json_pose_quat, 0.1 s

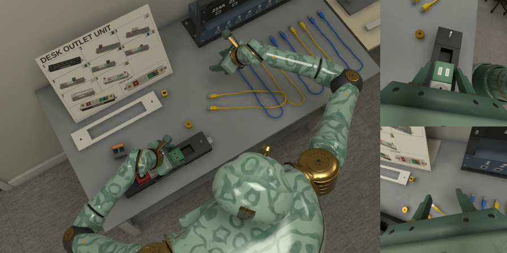R 590 -265 162, 51 27 -82, 46 -89 0, 59. L 392 23 55, 1 -60 -80, -100 -1 0, 59. Base. Camera 34 164 1430, 29 -16 -94, -50 -86 -1
{"right": {"position": [0.590, -0.265, 0.162], "rotation": [0.072, -0.926, -0.227, -0.292], "gripper": 0.059}, "left": {"position": [0.392, 0.023, 0.055], "rotation": [0.223, 0.673, -0.668, 0.226], "gripper": 0.059}, "base": [0.000, 0.000, 0.000]}

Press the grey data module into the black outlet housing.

{"right": {"position": [0.595, -0.207, 0.164], "rotation": [0.090, -0.909, -0.283, -0.293], "gripper": 0.062}, "left": {"position": [0.394, 0.024, 0.078], "rotation": [0.220, 0.682, -0.659, 0.229]}}
